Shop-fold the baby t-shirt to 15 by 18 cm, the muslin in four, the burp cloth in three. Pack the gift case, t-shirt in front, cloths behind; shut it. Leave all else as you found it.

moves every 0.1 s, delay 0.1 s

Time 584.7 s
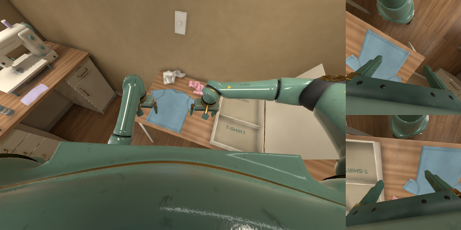C563 R541648325500600501400499506110e599561295 L462643326500600501400500506110e447610258 E503564

hold
B502504497
B506513488
B513526476
L497501501 B520537464
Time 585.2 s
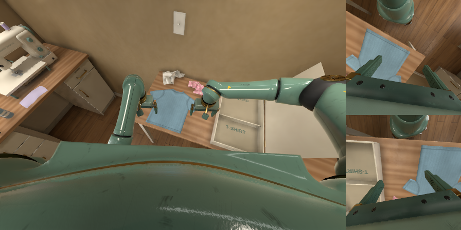C563 R540648325499600501400499506110e597561296 L461642327500600501400499506110e445610259 E503564

B525546456
B528552450
B529555448
B529554449
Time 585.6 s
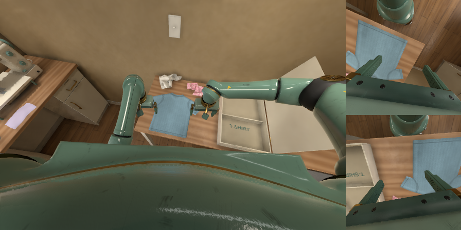C563 R541648325500600501400500506110e599561295 L462643326500600501400500506110e447610258 E503564

B527550452
B522541461
B516532471
R503499498 B509519483
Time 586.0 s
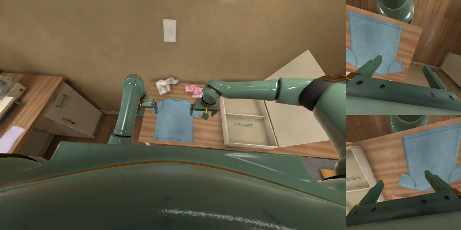C563 R541648325500600501400500506110e600561294 L462643326500600500400500506110e448610258 E503564

hold
hold
hold
hold
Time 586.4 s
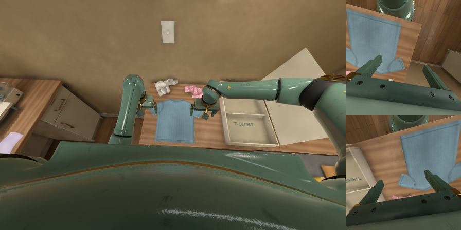C563 R541648325499600501400499506110e598561295 L462642326500600501400500506110e446610259 E503564

hold
hold
hold
hold
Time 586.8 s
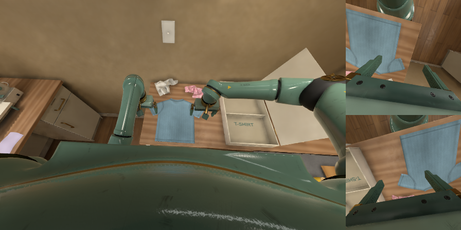C563 R541648325500600501400500506110e599561295 L462643326500600501400500506110e447610258 E503564

hold
hold
hold
hold
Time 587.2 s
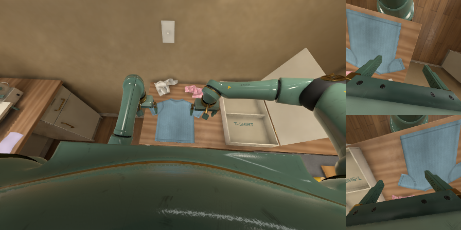C563 R541648325500600501400500506110e599561295 L462643326500600501400500506110e447610258 E503564

Re501501501 Le504503500
hold
hold
hold
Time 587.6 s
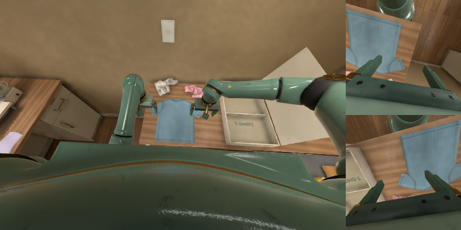C563 R541647325500600501400500506110e599561295 L462642326500600501400500506110e448610258 E503564

hold
hold
Le482502505
Le463501511
Le452497516
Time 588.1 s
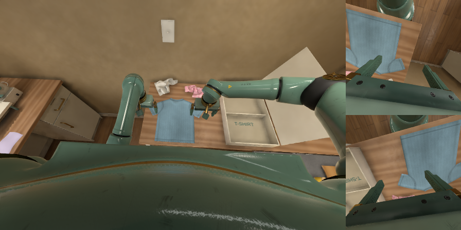C563 R541647325500600501400499506110e599560295 L462641326500600501400499506110e441609260 E503564

L499499501e449490519
Le448485522
Le451480524
Le454476526
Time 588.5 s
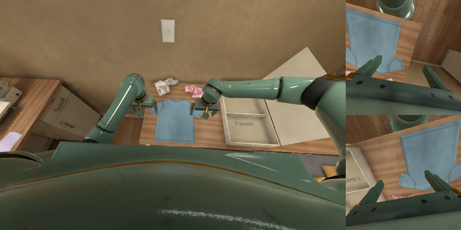C563 R541647325500600501400499506110e599560295 L462641326499600501400499506110e421604269 E503564

Le459473527
Le465471526
Le470468526
Le474466526
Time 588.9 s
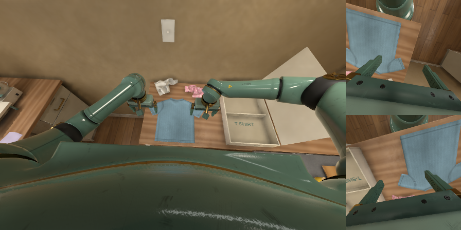C563 R541647325500600501400500506110e599560295 L462641326499600501400499506110e409596277 E503564

Le479466525
Le483465525
L499499500e487465524
Le491465523
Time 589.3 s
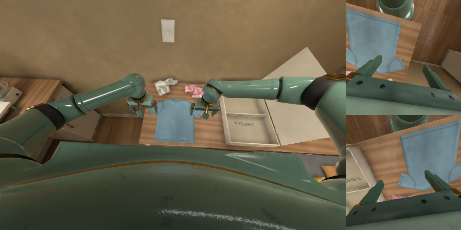C563 R541647325500600501400500506110e599560295 L462641326500600501400500506110e400578290 E503564

Le494466521
L499499500500500500500
Le499490506
hold
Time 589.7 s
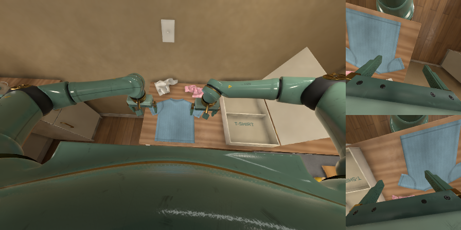C563 R541647325500600501400500506110e599561295 L462642326500600501400500506110e398570296 E503564

hold
hold
R500503500e499501502 L500503500e500504500
R500511500e498504505 L500510500e500511500
R500519499e498510506 L500519499e500519500
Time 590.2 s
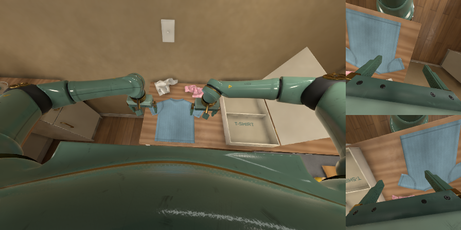C563 R541647325499600501400499506110e599560296 L462642326500600500400500506110e398570296 E503564

R500524500e497515506 L500525500e500524500
R500526500e497517506 L500526500e500525501
R500524500e498517506 L500524500e500524501
R500522499e499517505 L500523499e499523501
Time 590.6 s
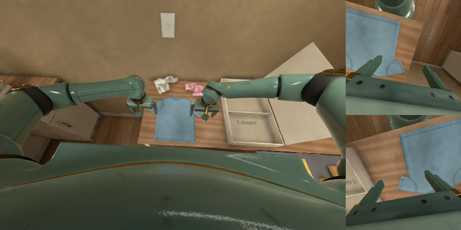C563 R541649324500600501400500506110e598558297 L462643325500600500400500506110e398571295 E503564

R500521499e499516505 L500521499e499522501
R500517500e500514505 L500517500e498520502
R500511500e501509505 L500511500e497516503
Re500501504 L500504500
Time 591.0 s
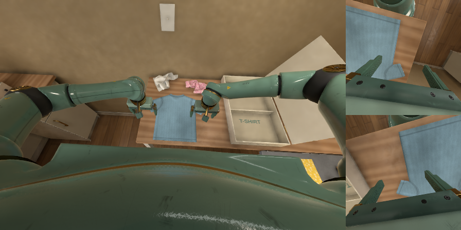C563 R541649323500600501400499506110e597555298 L462643324500600500400500506110e398570295 E503564

hold
R500499499
hold
hold
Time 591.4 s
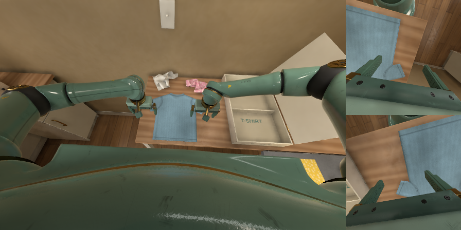C563 R541647322500600501400499506110e597553298 L462641324500600501400500506110e397570295 E503564

L500499500
R500499500
Re502502501 Le498503501
Re503503501 Le497505502
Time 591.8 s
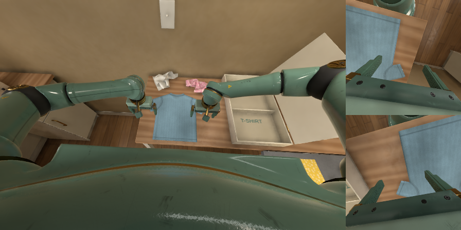C563 R541647322500600501400499506110e598553298 L462641324500600500400500506110e397570295 E503564

Re504505502 Le497506503
Re504504502 Le497506504
R500499499e504506502 Le497508504
Re505506502 Le496508505
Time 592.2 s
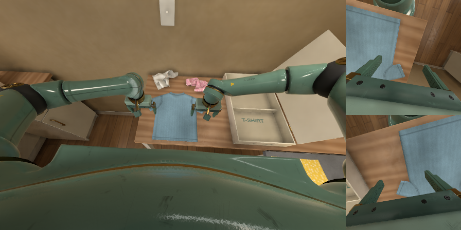C563 R541642321499600501400499506110e599550298 L461637323500600501400500506110e396567295 E503564

R500499500e505507503 L500498500e496509505
Re505508503 Le496510506
Re505508503 Le496510507
Re506509503 Le496510507
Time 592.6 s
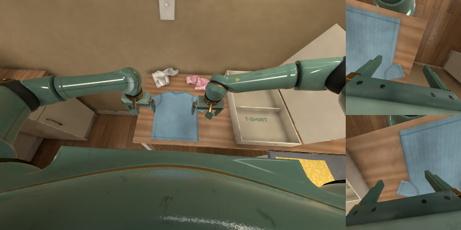C563 R541634319499600501400499506110e601545297 L461628321500600501400500506110e394563296 E503564

R500499500e505509503 Le497510507
Re505509503 Le497510507
Re505509503 Le497510507
Re505510503 L500500500e497510508
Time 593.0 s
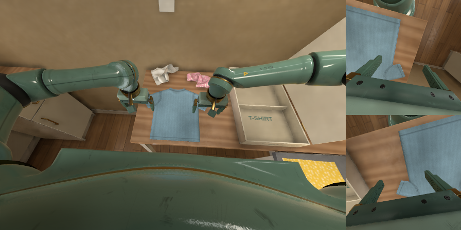C563 R540626317499600501400499506110e603540296 L461620319500600501400500506110e393559296 E503564

R500500500e505510503 Le497509508
Re504510503 Le498509508
Re504509503 Le498509507
Re504509503 Le498509507
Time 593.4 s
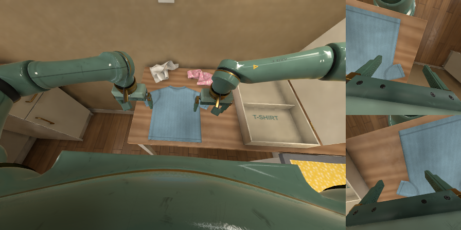C563 R540615314499600501400499506110e605535294 L461610315500600501400500506110e391554297 E503564

R500500500e503509503 Le498507507
Re502508503 L500501500e499506506
Re502506502 Le499505505
R500501500
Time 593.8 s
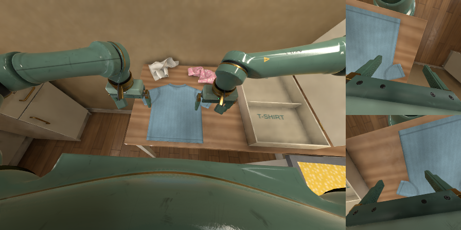C563 R540608312499600501400499506110e607531292 L461603313500600501400500506110e390549296 E503564

Re500503501 Le500503502
hold
hold
hold
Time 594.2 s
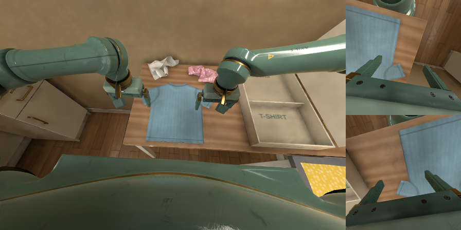C563 R540607311500600501400500506110e607530292 L461601312500600500400500506110e390548296 E503564

R500500499
hold
hold
R485502492500500500490 L499505510500500500490
R470505484500500500480 L498510520500500500480
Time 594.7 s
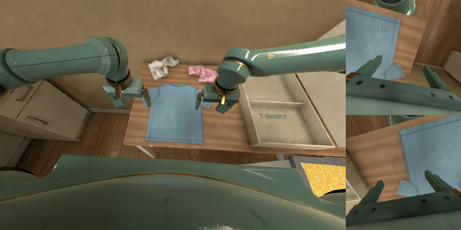C563 R538607310499600501400499506100e605530293 L461602314500600500400500506110e390548296 E503564

R463506481 L497512525
R463506481500501500490 L497512526500500500470
R464506481 L498512525
R463506480500500500490 L498512525501499500462
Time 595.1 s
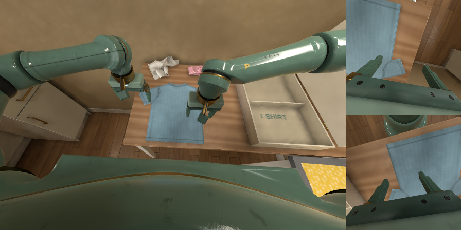C563 R523610302500600501400500507080e592534301 L460607324500600500400500506080e393552297 E503564

R464506481 L498511525
R463506481499500500490 L497511525500500500490
R464506481 L498511525
R464506481500500501492 L498511524501500499493
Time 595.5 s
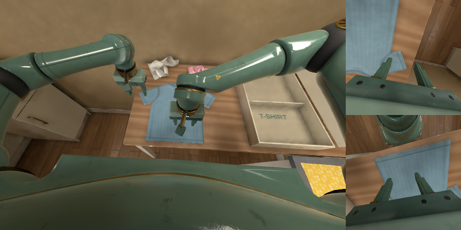C563 R509612295501600500400501507060e580537305 L459611334500600499400500506060e396554299 E503564

R464508486 L498512520501500499500
R464511492500500501492 L498513515501500500493
R465513495500500500500 L499513512
R465514495500500500492e465516498 L500513511500500500493
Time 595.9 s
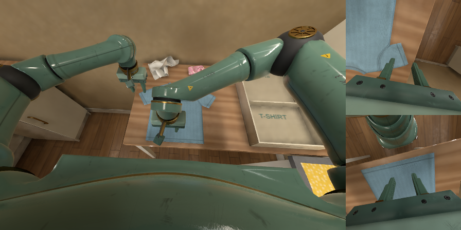C563 R493617290500600500400500507044e560543307 L458617342500600500400500506046e400558300 E503564

R465513495e466516496 L500513512
R464513495500500501492e467515495 L500513512501500500493
R465513496e467512493 L499513511
R468512496e469511492 L499512510
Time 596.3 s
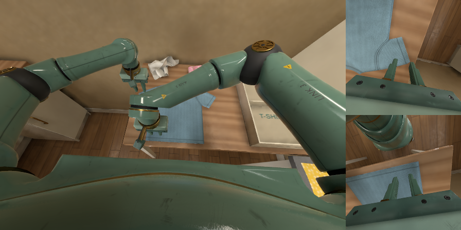C563 R478622288501600499400501507028e545548305 L458622347500600500400500506032e403560301 E503564

R480507498e481507494 L499506507
R493503499 L500502502
R500500500
hold
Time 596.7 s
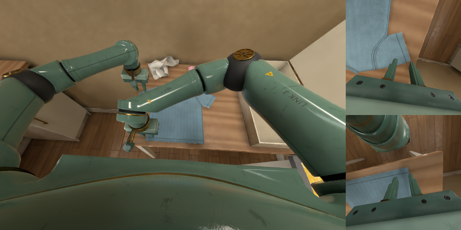C563 R472624287500600499400500507028e540550303 L458624349500600500400500506032e404561301 E503564

R500501499501500500504 L500501499
R499506499 L500506499
R498511498 L500511498
R498514497 L499514497
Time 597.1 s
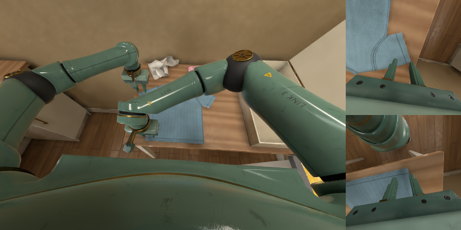C563 R472626287500600500400500507032e540551303 L458627349500600500400500506032e404563301 E503564

R499514497 L499514497
R499511498 L499510498
R500507499500500500503 L501507499
R500505500 L501505500
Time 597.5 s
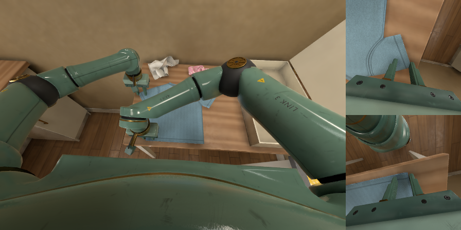C563 R472631286500600500400500507032e539554302 L457631348500600500400500506032e405565300 E503564

R500504500500500500493 L500504500
R500503500500500500495 L500503499
hold
R500503500500500501505
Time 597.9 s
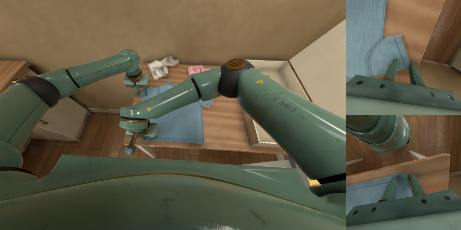C563 R471632287501600500400501507035e538555302 L458632348500600501400500506032e405565300 E503564

hold
R500503500500500501514
R500503500500500500490
R501503500500500500486
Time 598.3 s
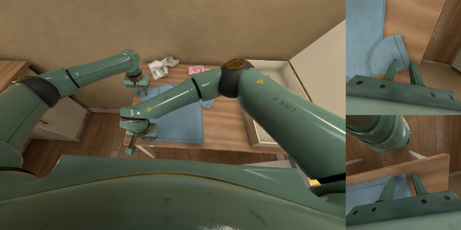C563 R472632287501600500400501507030e538555302 L458632348500600501400500506032e405565300 E503564

hold
hold
hold
hold
hold
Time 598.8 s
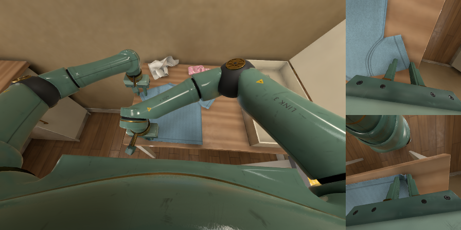C563 R471632287500600500400500507030e538555302 L457632348500600501400500506032e405565300 E503564

hold
R501503500500500501496 L501503500499500500495
R502503500500500501492 L502503499499500500490
R502503500 L502503499
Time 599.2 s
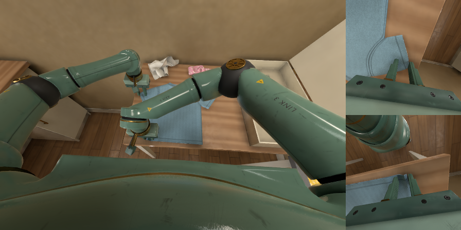C563 R472632286500600500400500507022e539555302 L458632348500600500400500506022e405565300 E503564

R502503501500500500495 L502503499500500500497
R503503500 L502503499
R503503500500500500497 L502503499500500500496
R504503501 L503503499
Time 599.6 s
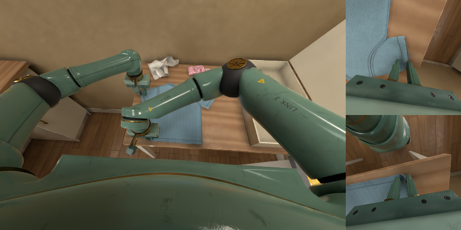C563 R473632286500600500400500507014e539555302 L459632348500600500400500506015e406566300 E503564

R503503501500500500496 L503503499500500500496
R503503500
R503503500500500500497 L502503499500500500497
R504503500 L503503499
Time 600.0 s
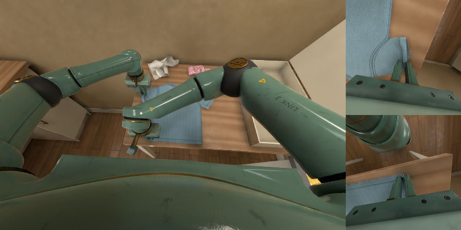C563 R473632286500600500400500507005e540554303 L460632348500600501400500506007e406566300 E503564

R503503501500500500497 L503503499499500500497
R503503501
R503503500 L502503499
R504502500 L503502499
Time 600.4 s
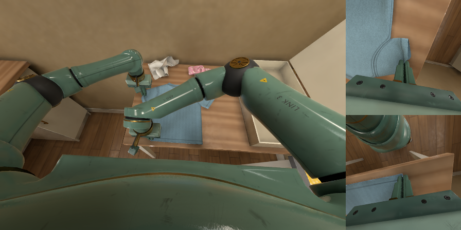C563 R474632286500600500400500507003e541554303 L460632348500600500400500506003e407566301 E503564

hold
R503503500
L501502500
hold
hold
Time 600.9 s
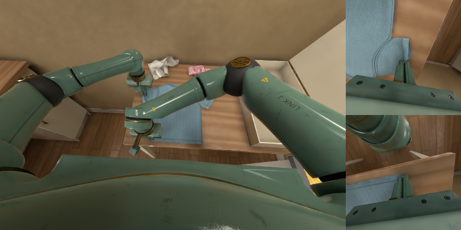C563 R475632286500600500400500507003e542554303 L461632348500600500400500506003e407566301 E503564

hold
R502499500500500503500 L504492499501500502500
R503495500500500505500 L507481499502500504500
R504493500500500507500 L511475500503500504500
R504493499501500507500 L513476499503500504500
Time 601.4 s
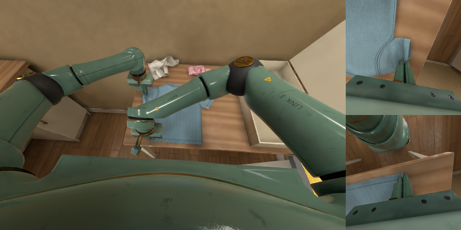C563 R475631286496600500400496507003e544554303 L462628347498600501400497506003e408564302 E503564

R503493499501500507500 L515478498503500504500
R504494499500500507500 L517479499503500505500
R505495500500500507500 L520481499502500505500
R506495499500500507500 L522483499502500505500
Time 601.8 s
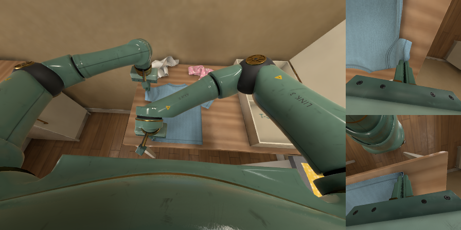C563 R477628286485599501401485507003e554555305 L469618347491599506401490505003e414557307 E503564

R506495499501500507500 L523486498502500504500
R506496499501500507500 L524488498503500504500
R506497499500500507500e523509497 L526491498503500504500
R506498499500500508500e524510496 L528494498503500505500
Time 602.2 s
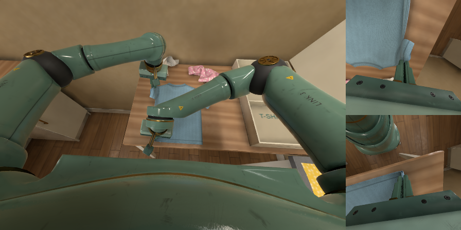C563 R480626286475597502403475506003e562557304 L479613347485598510401484505003e424553311 E503564

R507499499500500508500 L527498498503500504500
R507499499501500507500 L526500498503500504500
R506500499500500507500 L526503498503500504500
R506501498500500507500 L526505498503500504500
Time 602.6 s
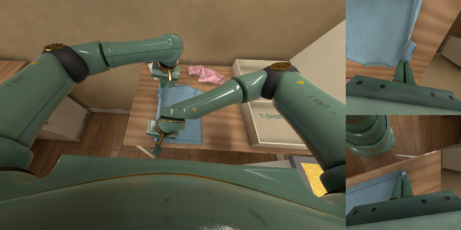C563 R482626286466594502406466506003e569559303 L489612346479597513402479504003e433552312 E503564

R506501499501500507500 L524509498503501504500
R506502499501500507500 L523511498503501504500
R505503499500500507500 L521514498503500504500
R504503499500500507500 L519516498503500504500
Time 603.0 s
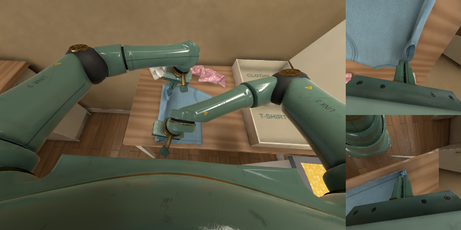C563 R485626286456590503410456506003e579563299 L500616345473595517404472504003e449554312 E503564

R504504499500500507500 L516519498503500504500
R503505499501500507500 L514520499503500504500
R502505499501500508500 L511521499503500504500
R502504499500500507500 L509520499503501504500
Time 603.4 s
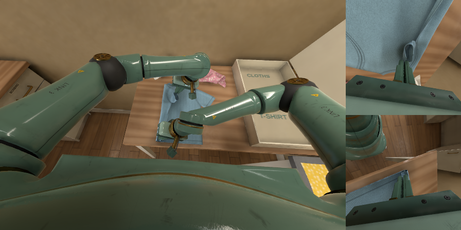C563 R486628286447585504415447505003e586568295 L507624345467592520406466502003e460559308 E503564

R502503499500500504500 L504513499
hold
R499500500
hold
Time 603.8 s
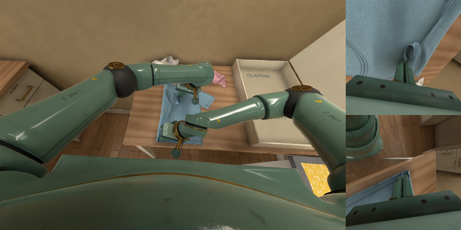C563 R487629285443582504418443505003e588569293 L508629345464591523407463502003e463561306 E503564

hold
R502498499500500499514 L503499499500500500507
R503498499500500497513 L504498499500499500515
R505497499500500496500 L505498499
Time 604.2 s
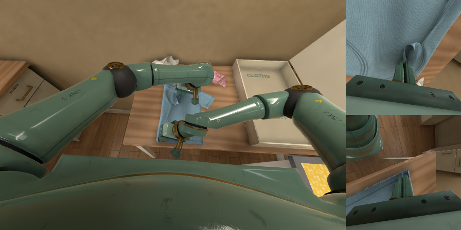C563 R487629285444583504417444505017e588568294 L509629345465591523407463502018e464561306 E503564

R505498500500500496508 L505498500500500500508
R505497500500500496500 L505498500
R504497499499500496500 L505498499
R502498499
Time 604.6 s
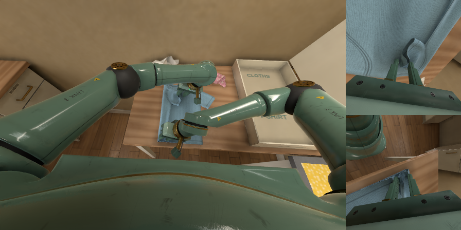C563 R489628285449586503414449506024e587565296 L511628345464591522407463502026e466560305 E503564

R500499500500500499500
hold
hold
R500500499
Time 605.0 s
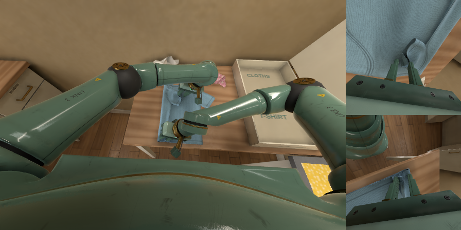C563 R489628285450587503414450506024e586565296 L511628345464591522407463502026e466560305 E503564

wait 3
R500500500500500493500 L500499499499500496500
R501500500499500487500 L501500499498501492500
R501500501499500483500 L501500500498501490500
R501500501499500482500 L501501499497501489500
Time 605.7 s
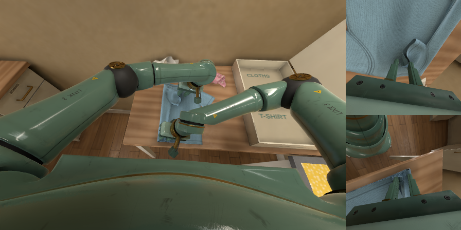C563 R490628285460592502408460506024e578561301 L512628345471593521405470503026e461561307 E503564

R502500500499500482500 L502500499497501489500
R501500500499500483500 L502500499497500489500
R501500500499500483500 L502500499498500490500
R501500500499500483500 L502500499498501490500
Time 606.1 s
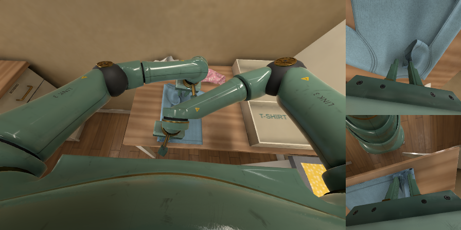C563 R490628286484599501401484507024e564554305 L513628344486597517401485504026e453562308 E503564

R501500500499499483500 L501500499497501489500
R502499501499500484500 L502500499497501489500
R507499500500500488500 L508501499498501491500
R513500499500500493500 L514501498499501493500
